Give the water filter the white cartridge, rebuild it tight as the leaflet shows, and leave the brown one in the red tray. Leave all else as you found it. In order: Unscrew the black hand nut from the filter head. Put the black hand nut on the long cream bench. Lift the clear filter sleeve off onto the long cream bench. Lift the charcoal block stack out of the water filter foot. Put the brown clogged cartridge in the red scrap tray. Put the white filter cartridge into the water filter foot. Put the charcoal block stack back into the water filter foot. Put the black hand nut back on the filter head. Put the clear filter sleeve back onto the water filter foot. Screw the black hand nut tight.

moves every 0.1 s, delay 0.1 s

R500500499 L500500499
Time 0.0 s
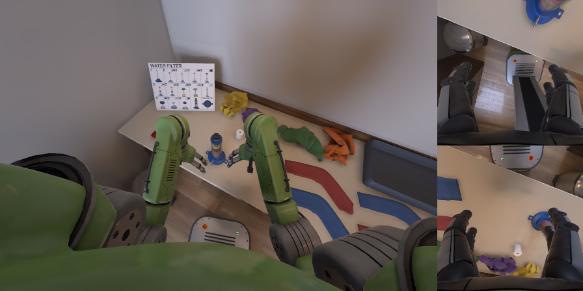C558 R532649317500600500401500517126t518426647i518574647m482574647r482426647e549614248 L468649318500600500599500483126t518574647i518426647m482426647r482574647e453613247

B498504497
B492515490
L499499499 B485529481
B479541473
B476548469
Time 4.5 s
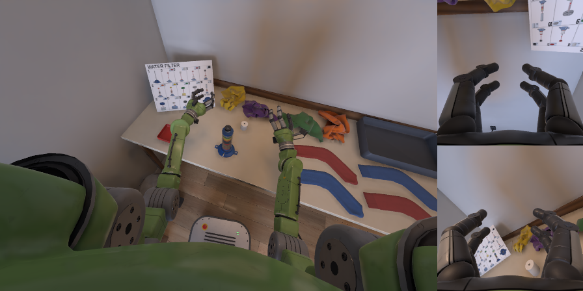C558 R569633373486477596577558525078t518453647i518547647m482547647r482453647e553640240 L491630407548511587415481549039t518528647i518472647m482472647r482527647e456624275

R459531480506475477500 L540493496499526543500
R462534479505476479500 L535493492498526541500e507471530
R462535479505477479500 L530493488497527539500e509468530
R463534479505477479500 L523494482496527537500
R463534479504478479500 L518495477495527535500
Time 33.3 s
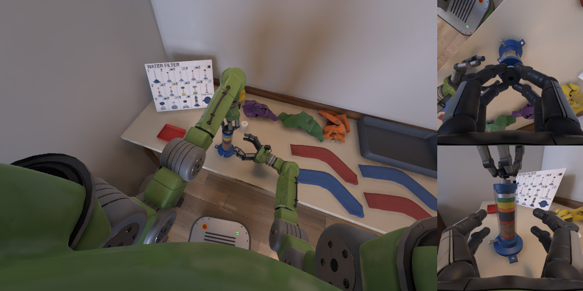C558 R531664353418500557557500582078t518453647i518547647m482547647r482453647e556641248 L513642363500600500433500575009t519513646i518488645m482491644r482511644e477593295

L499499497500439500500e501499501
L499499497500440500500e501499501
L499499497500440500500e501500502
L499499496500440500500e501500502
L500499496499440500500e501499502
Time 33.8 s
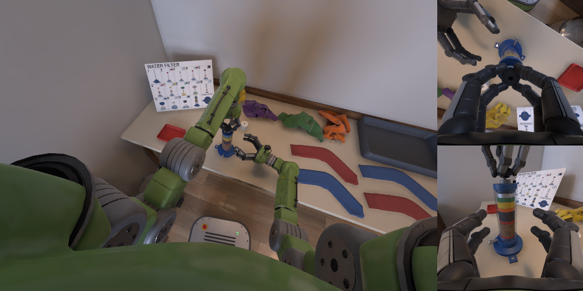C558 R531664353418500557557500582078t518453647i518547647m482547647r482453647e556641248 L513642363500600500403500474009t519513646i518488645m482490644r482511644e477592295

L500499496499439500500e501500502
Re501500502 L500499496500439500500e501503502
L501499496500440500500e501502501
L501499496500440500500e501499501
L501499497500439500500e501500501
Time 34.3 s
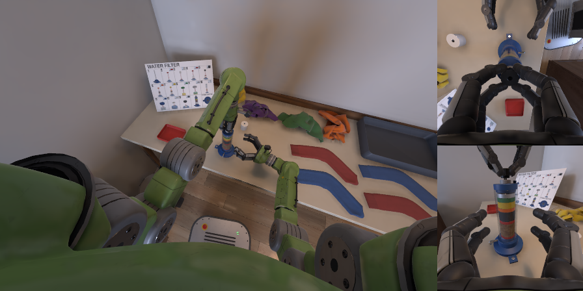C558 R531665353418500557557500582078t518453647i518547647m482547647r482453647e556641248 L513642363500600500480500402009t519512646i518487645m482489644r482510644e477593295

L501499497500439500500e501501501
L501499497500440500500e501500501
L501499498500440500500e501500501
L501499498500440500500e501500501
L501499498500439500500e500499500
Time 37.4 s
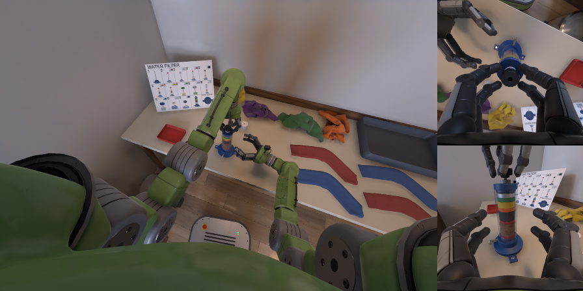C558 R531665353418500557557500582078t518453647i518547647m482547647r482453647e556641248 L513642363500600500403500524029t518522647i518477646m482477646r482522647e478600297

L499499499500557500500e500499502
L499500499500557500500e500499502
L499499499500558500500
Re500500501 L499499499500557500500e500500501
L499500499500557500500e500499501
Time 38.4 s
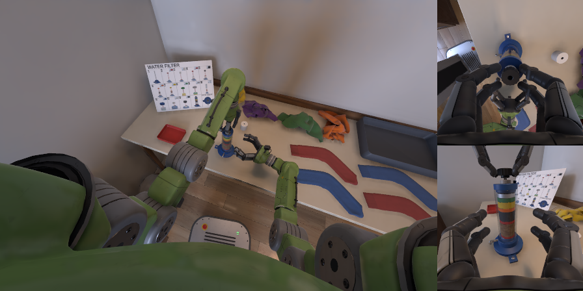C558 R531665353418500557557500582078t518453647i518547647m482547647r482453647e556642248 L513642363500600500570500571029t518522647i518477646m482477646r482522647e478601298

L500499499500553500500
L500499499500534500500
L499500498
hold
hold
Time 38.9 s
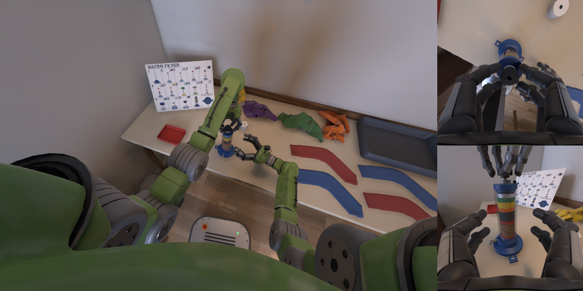C558 R531665353418500557557500582078t518453647i518547647m482547647r482453647e556642248 L513642363500600500598500517029t518522647i518477646m482477646r482522647e478604298

Lt500497500i500502500m500502500r500497500
L499500499500498499500t500495500i500505500m500505500r500495500
L499500500500497499500t500495500r500495500
L499499499500496500500t500495500i500505500m500505500r500495500
L499499499500489500500t500495500i500505500m500505500r500495500
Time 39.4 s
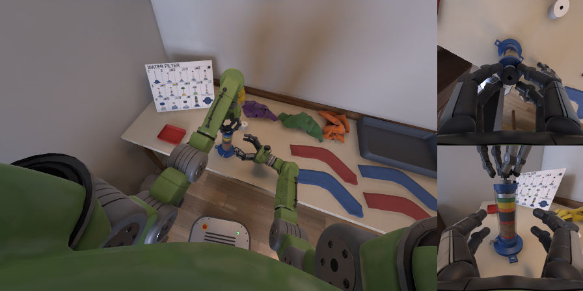C558 R531665353418500557557500582078t518453647i518547647m482547647r482453647e556642248 L513642363501600500598500521020t518518647i518481646m482481646r482518647e478604298

L499499499500480500500i500505500m500505500
L499499499500465500500t500497499i500503499m500503499r500497499
L500499498500451500500t500495497i500505497m500505497r500494497
L500499498500444500500t500495497i500506497m500506497r500494497
L500499498500444501500t500494497i500507497m500506497r500493497
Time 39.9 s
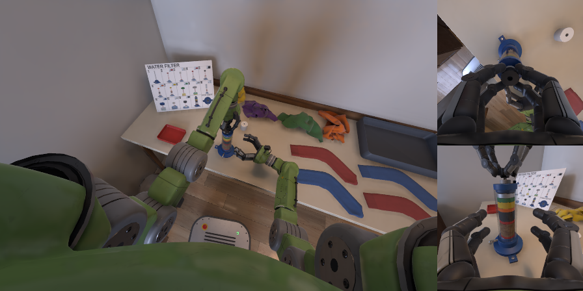C558 R531665353418500557557500582078t518453647i518547647m482547647r482453647e556642248 L513642363500600500569500572013t518515646i518486646m482487645r482513646e478600297

L500498498500443501500t500494498i500508497m500506498r500493497
L500498498501443500500t500493498i500508497m500507498r500491497
L500498498501443500500i500508497
L500498498500444500500t500492497i500510496m500508497r500489496
L500498498500443500500i500510497e501495501
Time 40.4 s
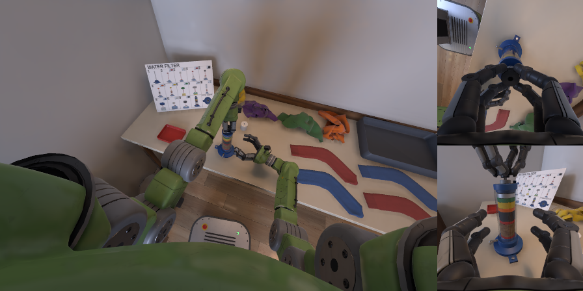C558 R531665353418500557557500582078t518453647i518547647m482547647r482453647e556642248 L513642363500600500473500596009t519513646i518487645m482488645r482513645e477593295

L499499498500443500500e501501502
L499499498500444500500e501499502
L499498498500443500500e501498502
L499499498500443500500e501500502
L499499498500443500500e501499502
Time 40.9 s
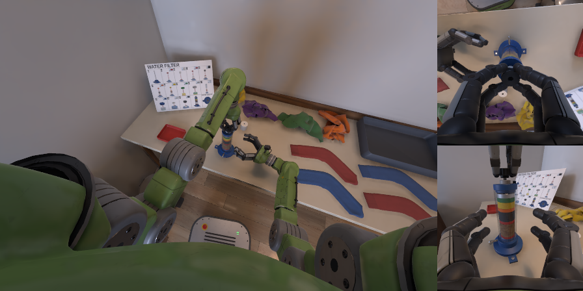C558 R531665353418500557557500582078t518453647i518547647m482547647r482453647e556642248 L513642363500600500403500525008t519512646i518488645m482489645r482512645e477593295

L499498498500444500500e501499502
L500499498500444500500e501501502
L500499498500443500500t499493498i500510496m500509497r500489496e500500501
L500499497500443500500e500499501
L500499498500444500500e500501501
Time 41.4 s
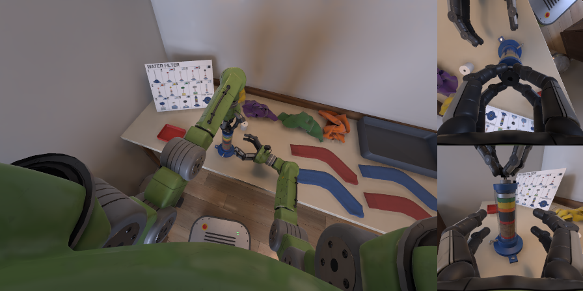C558 R531665353418500557557500582078t518453647i518547647m482547647r482453647e556642248 L513642363500600500429499429007t519511646i518488646m482488645r482512645e477593296

L500499498500443500500e500500501
L500499498500443500500t499497498i501507497m501506498r501493497e500500501
L500499498500443500500t499498499i501505498m501504499r501495498e500501501
L500499498500443500500t499499500i501503499m501502500r501497499e500500501
L500499498500443500500t499498499i501505498m501504499r501496498e500500501
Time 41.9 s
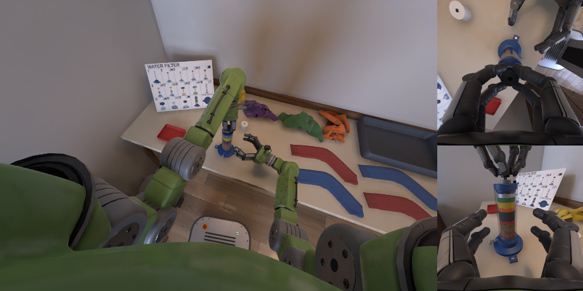C558 R531665353418500557557500582078t518453647i518547647m482547647r482453647e556642248 L513642363500600500526500403009t519511646i518487646m482487646r482511645e477593296

L500499498500444500500t499497499i501507498m501506498r501494498e500501501
L500499498500443500500t499498499i501506498m501504498r501495498e500500500
L499499499500443500500i501505498m501504499r501496499e500499500
L499499498500447500500i501505498m501503499r501496498
L500497498500466500500i501505498m501504499r501496498e500497500
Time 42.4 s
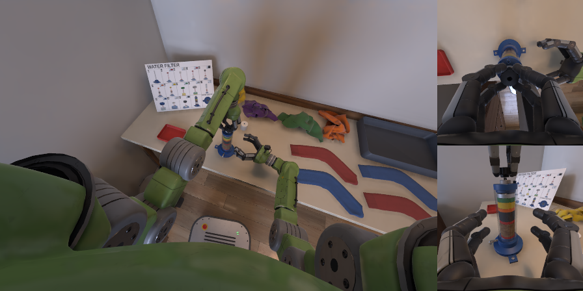C558 R531665353418500557557500582078t518453647i518547647m482547647r482453647e556642248 L513642363500600500596499473009t519512646i518486646m482487646r482512646e477592295

L500496498i501506498m501505498r501495498
L500496498i501506498m501506498r501494498
Lt499497499i501508497m501507498r501494498
Li501506498m501505498r501494498
Li501507497m501506498r501494497
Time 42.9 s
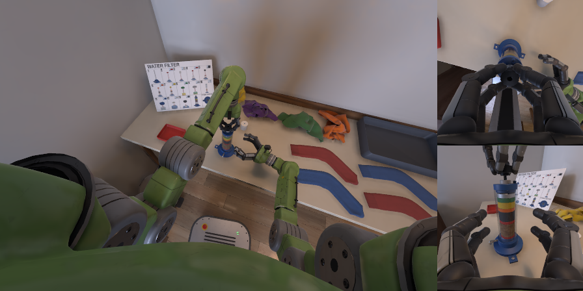C558 R531664353418500557557500582078t518453647i518547647m482547647r482453647e556642248 L513640363500600500600500493009t519512646i518487646m482487646r482512646e477591296

Rt500503500i500497500m500497500r500503500 L500498499t499498499i501506498m501504499r501494498
Rt500505500i500493500m500493500r500507500 L499493499i501505498m501504499r501495498
Rt500518498i500474497m500474497r500526497e500499501 L498487499500501500500e501498502
Rt500501500i500497500m500497500r500503500 L493484500501503500500t499499500i501503499m501502499r501497499e499498502
Rt500498500i500504500m500504500r500496500 L485486501500504500500i501505499m501503499r501496499e495497501
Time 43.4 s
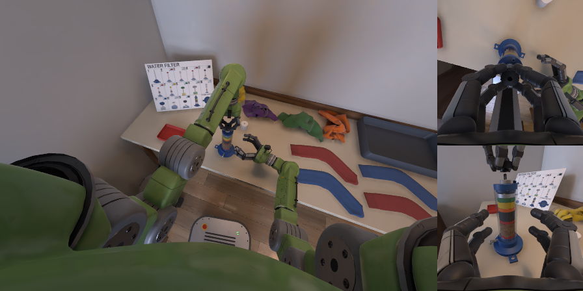C558 R531664353418500557557500582054t518463646i518534646m482534646r482466646e556641248 L513637363500600500600500491009t519512646i518487646m482487646r482512646e477590296

L472491504500504500500t499498499i501505498m501504498r501495498e489499500
R498499500e500499501 L459498506500504500500i501505498m501503499r501495498e484505501
R493498502i500502500m500502500r500498500e500499502 L451502507500504500500t500498499i501503498m501502499r501496498e481507500
R487498505e499499502 L449503508500504500500i501503499m501502500r501496499e480507501
R477496509e498500505 L448509508500504501500t500497499i501506498m501504499r501493498e480510501
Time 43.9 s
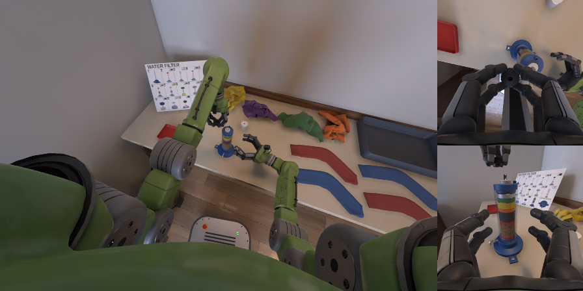C558 R530664354418500557557500582069t518457647i518543646m482543646r482457646e556641249 L494635366501600500599499484009t519512646i518487646m482487646r482513646e468593295

R469495513e496501506 L452517507500504501500t499496499i501508498m501506498r501492497e490506501
R470496514 L461529505500504500500i501508497m501506498r501492497
R476498512 L471539504500504500500t499497499i501507498m501506498r501493497
R484499509500500500500 L483547501500504501500i501505498m501504499r501494498
R489499506 L492551500501504501500t499498499i501504498m501503499r501495498
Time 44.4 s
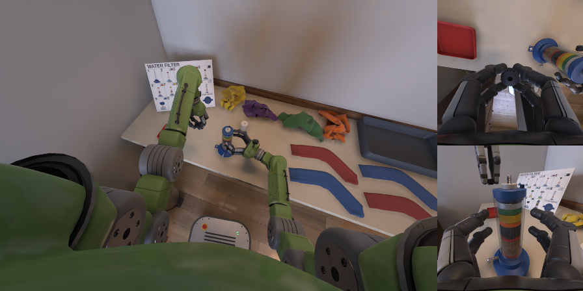C558 R516663361418500557557500582069t518457647i518543646m482543646r482457646e555641252 L474649370501600499597499477009t519512646i518487646m482488646r482512646e461601295

R494499503 L498552499501504500500t499499499i501503498m501502499r501496498
L500553498501504500500t499500500i501502499m501501500r501498499
L501553498501504500500i501502500m501501500r501498499
L501551499501504500500t500496499i501507498m501506498r501493497
L501545499501504500500t500494498i501510496m501509496r501489496
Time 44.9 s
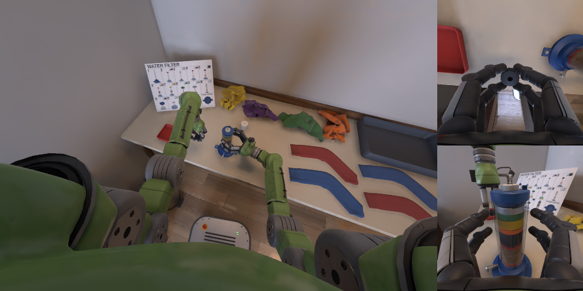C558 R514663362418500557557500582069t518457647i518543646m482543646r482457646e554641253 L472677370501600499595499469010t519513646i518486646m482487646r482513646e461614294

L501537499501504500500t500495498i501509496m501507497r501491496
L502525499501504500500t499497499i501506498m501504499r501494498
L501516499501504500500t499499499i501504498m501502499r501496498
L501509499502503500500i501503499m501501500r501496499
L501507499501502500500t499499500i501502499m501501500r501497499
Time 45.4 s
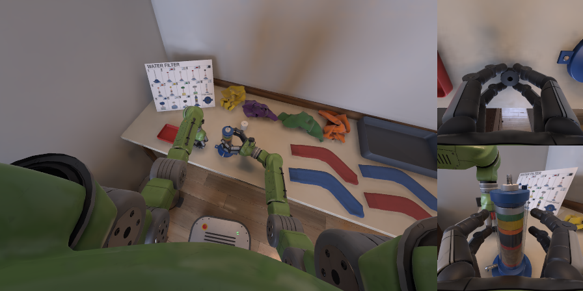C558 R514663362418500557557500582069t518457647i518543646m482543646r482457646e554641253 L472692370500600499593499462009t519512646i518487646m482487646r482512646e461618294

L501504499i501504499m501502499r501496498
Lt499497499i502507498m502506498r501493497
Li502507497m502506497r501493497
Li502506497m502505498r502493497
Li502506498m502505499r502493498
Lt499495498i502508497m502507498r502491497
Lt499494497i502510496m502509496r502489495
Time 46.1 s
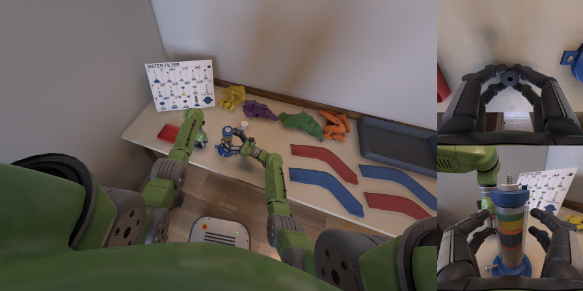C558 R514662362418500557557500582069t518457647i518543646m482543646r482457646e554641253 L473694370500600500592500461008t519512646i518487645m482488645r482512645e461619295

R501499499 Li502511496m502510496r502489496
Lt499495498i502509497m502508497r502490496
Lt499494498i502511496m502509497r502489496
Li502511496m502510496r502489495
Li502511496m502510497r502489496
Rt500505500i500495500m500495500r500505500 Lt500497499i501506498m501505498r501494498
R500500500500499500500 Lt500501500i500500501m500500501r500500501
Rt500505500i500495500m500495500r500505500 Li500499500m500499500r500501500
R500500499500500500500t500505500i500495500m500495500r500505500 Lt500502500i500498500m500498500r500502500
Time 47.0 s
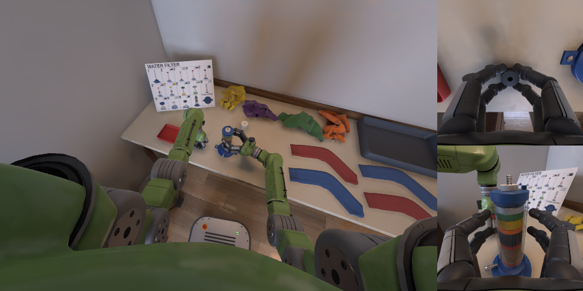C558 R514662362417500556556500583060t518462647i518539646m482539646r482461646e555641254 L473693370500600500592500461010t519513646i518487646m482487646r482513646e461619295

Rt500505500i500495500m500495500r500505500 Lt500502499i500498499m500498499r500502499
R500499499t500501500i500498500m500498500r500502500 Lt500503500i500497500m500497500r500503500
Rt500505499i500493499m500493499r500507499 L500496499t499511500i500490500m500489500r500510500
Rt500509498i500487498m500487498r500512498 L500490499t499519501i500482501m500481501r500518501
R500495499t500511498i500484497m500484497r500516497 L500482499501501500500t499522500i500478500m500477500r500523500
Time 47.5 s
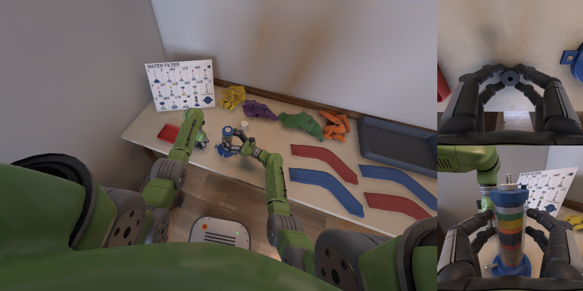C558 R514663362418500557557500582053t518466646i518535646m482535646r482465646e555641253 L473692370500600500592500461029t518523646i518478646m482478646r482522646e461618294

R500489499 L501476498501502499500t500514501i500485501m500485501r500516501
R500482499 L502476498502504497500t500506500
R500476498 L504483497504507494500r500502500
R500469498 L506490495506510490500
R500461499 L508493494508513488500
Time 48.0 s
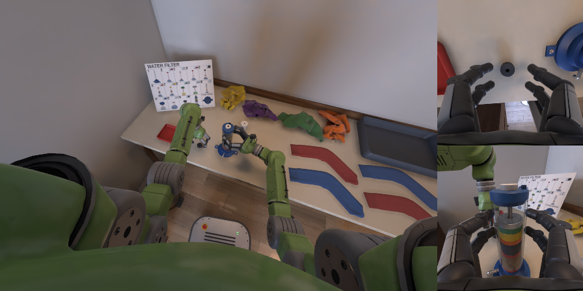C558 R514653362418500557557500582052t518466646i518534646m482534646r482466646e554640251 L475683369509599506588495452058t518537646i518463647m482463647r482537646e459618289

R500454500 L509494494510514487500
R500449499 L509494494510515486500
R500445499 L509494494509515486500
R500444499 L509494495510515486500
R500448499 L509494495510515486500
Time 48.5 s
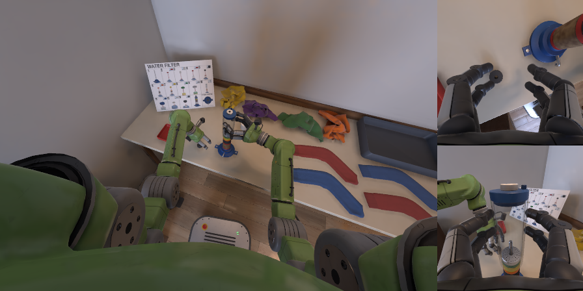C558 R515626362418500557557500582052t518466646i518534646m482534646r482466646e554636251 L480679367536592517569486429058t518537646i518463647m482463647r482537646e455622279

R502452499 L510494495510516486500
R510462501500503500500 L510494495509516486500
R522477503501506500500 L509494495509515486500
R534491505501508500500 L509495494510515486500
R544501507500511501500 L509495495510515486500
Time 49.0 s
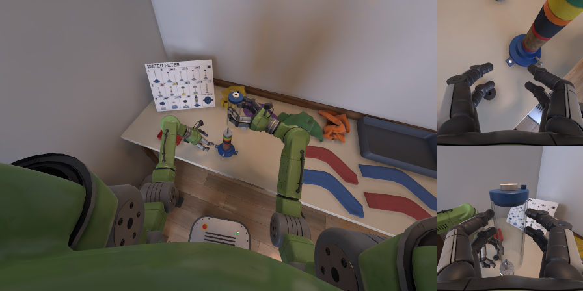C558 R523610364422500563563500578052t518466646i518534646m482534646r482466646e556633253 L486676364562576517541486410058t518537646i518463647m482463647r482537646e453625276

R548510508500512501500 L510494495510515486500
R548520508500511500500 L510494495510516486500
R543529507501509500500 L509495496509515486500
R538536506501507500500 L508495496508513487500
R532543505500506500500 L507496497506511490500
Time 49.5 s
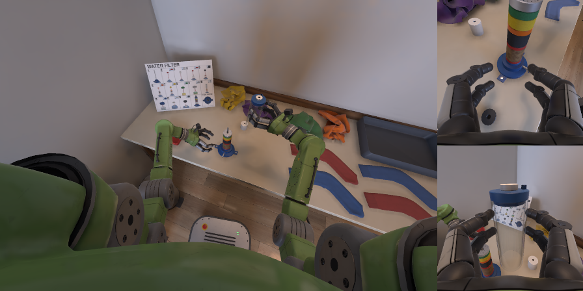C558 R547622368434500575575500566052t518466646i518534646m482534646r482466646e558635252 L492673362583556509513496401058t518537646i518463647m482463647r482537646e451626281

R525546504500505500500 L505497497504507494500
R516550502 L503498498503504496500
R508552500500502500500
R502553499
R500554499
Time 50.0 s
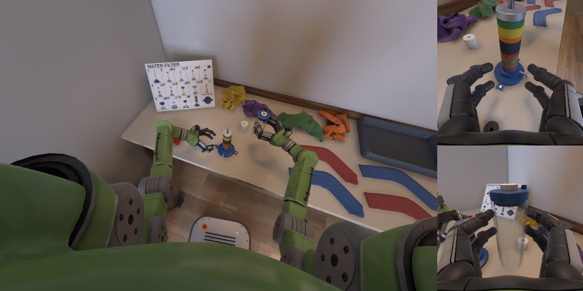C558 R555649370438499578578500562052t518466646i518534646m482534646r482466646e560639253 L493672362587550505506500400058t518537646i518463647m482463647r482537646e450626283

R500549499
R500541499 L500499499
R500530499
R500519499
R500510499
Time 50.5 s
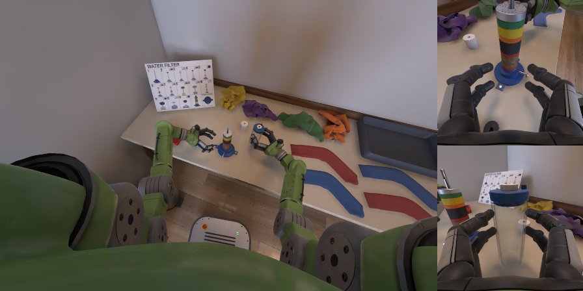C558 R555669370438499578578500562052t518466646i518534646m482534646r482466646e562641257 L493672362587550505506500400058t518537646i518463647m482463647r482537646e450626283

R499507499
R499504499
hold
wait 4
L501499499
hold
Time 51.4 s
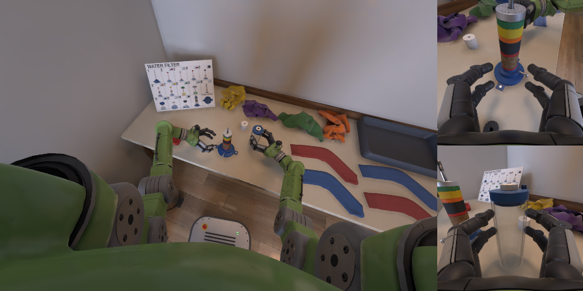C558 R555671370438500578578500562052t518466646i518534646m482534646r482466646e562641257 L493672362587550505506500400058t518537646i518463647m482463647r482537646e450626283

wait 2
Rt500505499i500493499m500493499r500507499
Rt499500500i500499500m500499500r500501500
R501500499t500499500i500501500m500501500r500499500
Rt500498500i500502500m500502500r500498500
Rt500498500i500502500m500502500r500498500
R501499497t500497500i500503500m500503500r500498500 L500500499
R504498493t500497500i500504500m500504500r500497500
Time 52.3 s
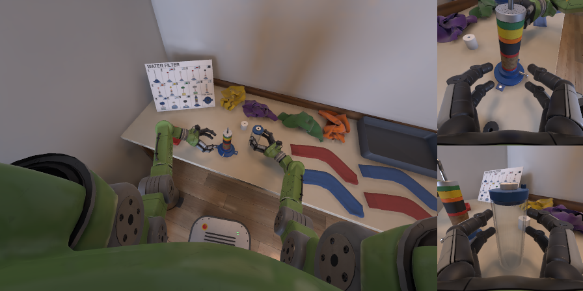C558 R555671370438500578578500562058t518463647i518537646m482537646r482463646e562641257 L494672362587550505506500400058t518537646i518463647m482463647r482537646e450626283

R509498488i500503500m500503500r500497500
R515498480
R518497473500499500500t500499500
R509497473500497500500
R495496478500495500500
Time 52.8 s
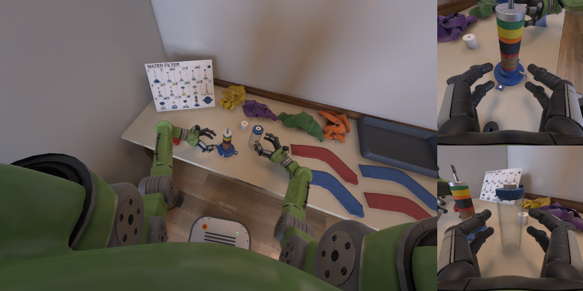C558 R561670359437500577577500563063t518460646i518539646m482539646r482460646e561642251 L493672362587550505506500400058t518537646i518463647m482463647r482537646e450626283

R475496485500492500500
R459496490500489500500
R449496492500487500500
R447496492501487500500
R448497496501488500500
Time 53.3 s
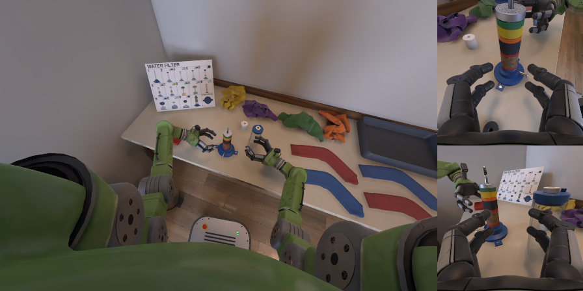C558 R540669353423500564564500577063t518460647i518539646m482539646r482460646e557642248 L494672362587550505506500400058t518537646i518463647m482463647r482537646e450626283

R451497502500490500500
R456498510500494500500
R463499517
R472499517
R479499514
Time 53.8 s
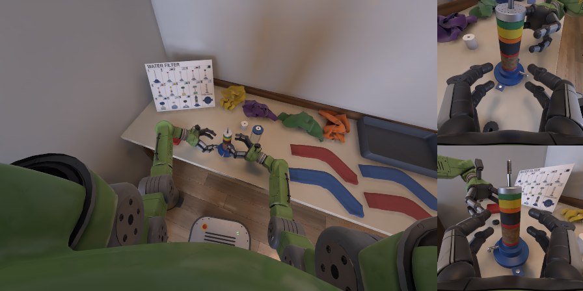C558 R519668359418500557557500582063t518460646i518539646m482539646r482460646e555642252 L494672362587550505506500400058t518537646i518463647m482463647r482537646e450626283

R486500509500500500500
R491499505
R496499502
hold
hold
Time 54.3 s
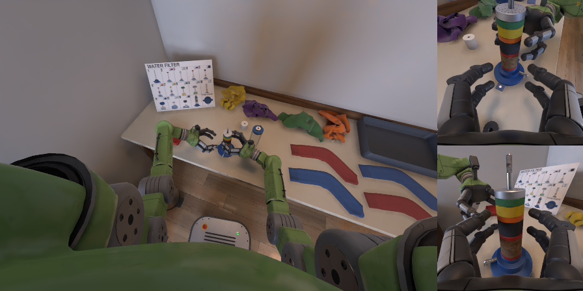C558 R514668362418500557557500582063t518460646i518539646m482539646r482460646e555641255 L494672362587550505506500400058t518537646i518463647m482463647r482537646e450626283

hold
R500500499
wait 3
Rt500506500i500494500m500494500r500506500
Rt500511500i500489500m500489500r500511500
Rt500508500i500492500m500492500r500508500 L500499499
Ri500494499m500494499r500506499
Rt500502500i500499500m500499500r500501500
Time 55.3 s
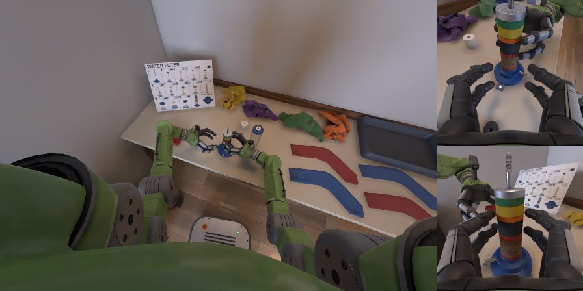C558 R514668362418500557557500582046t518469647i518531647m482531646r482469647e555641255 L494672362587550505506500400058t518537646i518463647m482463647r482537646e450626283

Ri500498500m500498500r500502500
Rt500505499i500493499m500493499r500507499
Rt500501500i500500501m500500501r500500501
Rt500504499i500495499m500495499r500504499
R500498499t500507499i500491498m500491498r500509498
R500493499t500509497i500486496m500486496r500514496
R500487499t500509498i500487497
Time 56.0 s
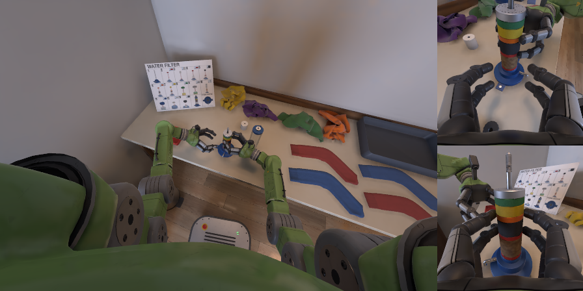C558 R514668362418500557557500582040t518472646i518529646m482528646r482472646e555641254 L494672362587550505506500400058t518537646i518463647m482463647r482537646e450626283

R500479499m500488497r500512497
R501472499t500508498
R501465499
R500460499
R500459499
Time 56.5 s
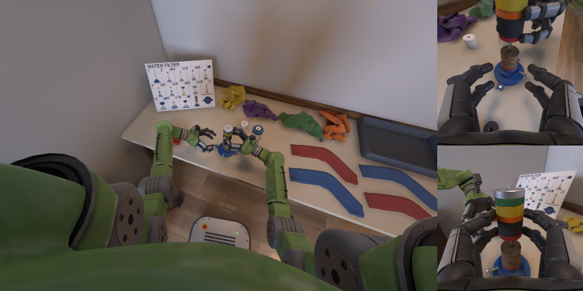C558 R514654362418501557557500582039t518472646i518528646m482528646r482472646e554640251 L494672362587550505506500400058t518537646i518463647m482463647r482537646e450626283

R500459499 L501499499
R501460499 L505500498500497500500
R502463498 L511501498500494500500
R507473493 L521502496500489501500
R515483488 L529502495500484500500
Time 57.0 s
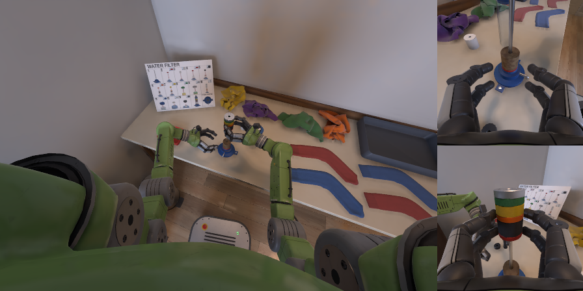C558 R515634362418501557557500582039t518472646i518528646m482528646r482472646e554638249 L497672361586550510512500401058t518537646i518463647m482463647r482537646e452628277

R525493481 L532501497500484500500
R533497477 L532500500501486500500
R538499474 L526499503501491500500
R538500474 L517500504500495499500
R535500476 L511500504
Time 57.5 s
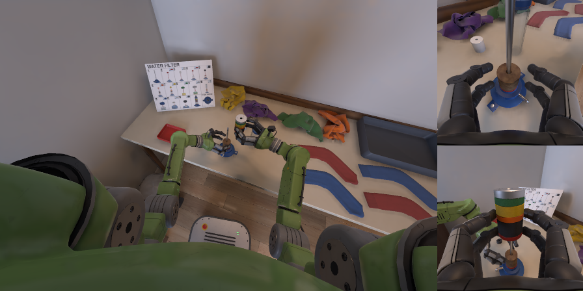C558 R531631351418500557557500582039t518472646i518528646m482528646r482472646e554638243 L511673363581550529534500406058t518537646i518463647m482463647r482537646e455630268

R531500478 L508500502
R522499483
R514499489
R506499494
hold
